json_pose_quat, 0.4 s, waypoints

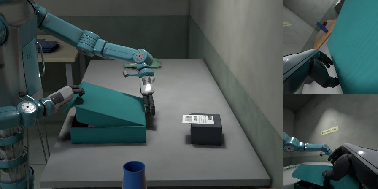R 292 -63 153, 26 88 -39, 82 1 58, 35, tips 15 21 124, 21 72 125, 4 72 126. L 582 19 55, 15 -8 -99, -8 99 -9, 46, tips 15 -16 124, 21 -77 125, 4 -77 125. Base. Camera 533 -1470 681, 1 94 -35, 100 -2 -1
{"right": {"position": [0.292, -0.063, 0.153], "rotation": [0.165, -0.466, -0.690, -0.528], "gripper": 0.035, "thumb": [0.015, 0.021, 0.124], "index": [0.021, 0.072, 0.125], "middle": [0.004, 0.072, 0.126]}, "left": {"position": [0.582, 0.019, 0.055], "rotation": [0.072, -0.044, 0.996, -0.041], "gripper": 0.046, "thumb": [0.015, -0.016, 0.124], "index": [0.021, -0.077, 0.125], "middle": [0.004, -0.077, 0.125]}, "base": [0.000, 0.000, 0.000]}

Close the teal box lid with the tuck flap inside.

{"right": {"position": [0.297, -0.054, 0.149], "gripper": 0.036, "middle": [0.004, 0.072, 0.125]}, "left": {"position": [0.580, 0.013, 0.055], "gripper": 0.047}}
